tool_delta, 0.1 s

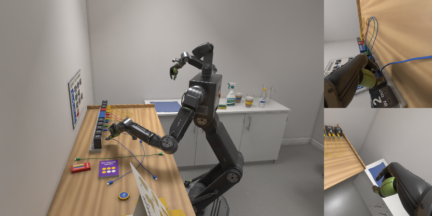R 109 451 1959, -5 100 -2, -61 -2 79, 7, tips 15 31 125, 15 63 125, 7 44 74, -10 40 66, -21 39 59. L -328 726 1357, -75 66 -2, -3 -6 -100, 2, tips 16 -35 124, 16 -59 126, 7 -45 63, -10 -43 56, -22 -42 51. Base. Camera 781, 1 35 94, 100 -3 0

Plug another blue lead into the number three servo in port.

R500500500500500500499t500500500i500501500m500500499r500500500l500500499 L497500505500500501498t500490497i502512496m500500500r500500500l501500500 B500500500
